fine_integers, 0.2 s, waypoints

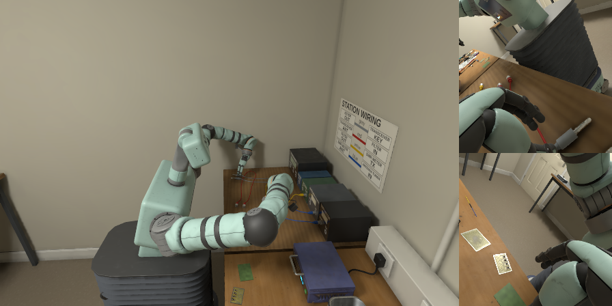R 422 -157 169, 6 -16 -98, -94 -34 0, 81, tips 13 -10 103, 18 89 104, 3 90 105. L 391 530 52, -17 4 -98, 26 97 0, 28, tips 13 -19 104, 20 -60 105, 5 -59 105. Base. Camera 316 -837 822, 1 91 -42, 100 -3 -4
42163,-15669,16940,24838,-17422,2187,8060,1270,-1037,10330,1780,8905,10426,345,8967,10526,39116,52998,5152,-3862,-29415,-318,2806,1310,-1891,10422,2023,-5966,10542,514,-5949,10509,0,0,0

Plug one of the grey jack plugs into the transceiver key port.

42184,-15693,16855,24834,-17442,2196,8060,1258,-1031,10331,1785,8895,10429,337,8960,10529,38716,53008,4552,-3995,-29327,-418,2762,1358,-1835,10425,2019,-5961,10544,510,-6018,10503,20,38,1
